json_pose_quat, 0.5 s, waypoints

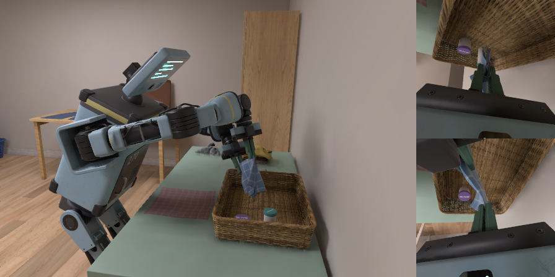R 598 -28 263, 29 -23 -93, 86 49 15, 3. L 558 20 182, 44 -57 -69, 86 49 15, 11. Base. Camera 633 -1162 622, -18 95 -25, 98 19 1
{"right": {"position": [0.598, -0.028, 0.263], "rotation": [0.189, 0.503, 0.843, -0.026], "gripper": 0.003}, "left": {"position": [0.558, 0.020, 0.182], "rotation": [0.367, 0.488, 0.780, -0.136], "gripper": 0.011}, "base": [0.000, 0.000, 0.000]}

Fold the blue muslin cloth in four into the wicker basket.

{"right": {"gripper": 0.000}, "left": {"rotation": [0.368, 0.488, 0.780, -0.135], "gripper": 0.005}}
